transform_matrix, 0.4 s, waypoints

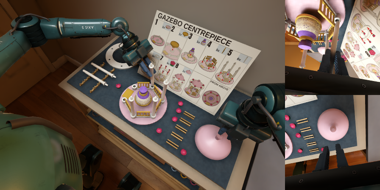R 441 -335 179, 1 0 -100, 1 -100 0, 17. L 533 -2 146, -3 -71 -70, 97 -18 14, 12. Base. Camera 168 -213 647, 43 30 -85, 57 -82 0
right matrix: 1.000 0.009 0.008 0.441 0.009 -1.000 0.001 -0.335 0.008 -0.001 -1.000 0.179; gripper: 0.017
left matrix: 0.225 0.974 -0.031 0.533 0.680 -0.180 -0.711 -0.002 -0.698 0.139 -0.702 0.146; gripper: 0.012
base: 0.000 0.000 0.000

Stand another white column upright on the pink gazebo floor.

left matrix: 0.225 0.974 -0.031 0.531 0.680 -0.180 -0.711 -0.001 -0.698 0.139 -0.702 0.139; gripper: 0.008
